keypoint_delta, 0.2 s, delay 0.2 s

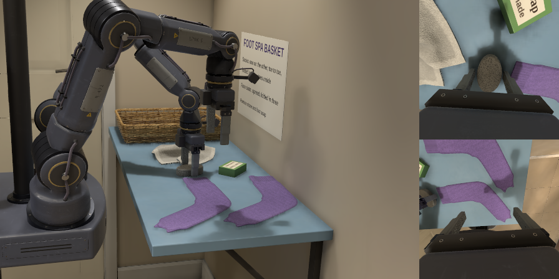R 31 330 1286, 0 100 0, 28 0 -96, 110. L -44 519 1571, 0 100 0, 44 0 -90, 64. Base. Camera 538, 1 26 97, 100 -4 0

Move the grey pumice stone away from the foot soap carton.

R500500500500500500500500500 L501499500496501507503501493 B500500500
